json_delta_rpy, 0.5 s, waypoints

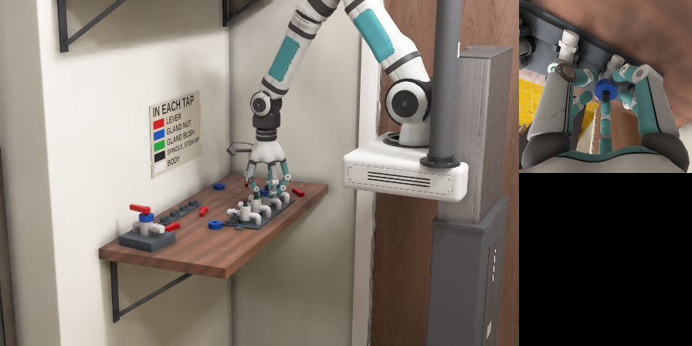R 486 -32 56, 0 0 -100, -40 -92 0, 48, tips 0 -32 146, 30 -10 146, 20 25 146, -18 26 147, -30 -9 146. Base. Camera -485 1873 666, 45 -86 -25, -89 -46 0

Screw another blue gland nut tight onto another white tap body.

{"arm": {"position": {"x": 2.8, "y": 9.1, "z": 23.8}, "rotation": {"roll": -0.1, "pitch": 0.1, "yaw": -7.2}, "thumb": {"thumb_x": 0.0, "thumb_y": 0.6, "thumb_z": 0.3}, "index": {"index_x": -0.3, "index_y": 1.1, "index_z": -0.3}, "middle": {"middle_x": -0.7, "middle_y": 0.0, "middle_z": -0.3}, "ring": {"ring_x": -0.3, "ring_y": -0.1, "ring_z": 0.1}, "little": {"little_x": 0.2, "little_y": -0.5, "little_z": 0.6}}}
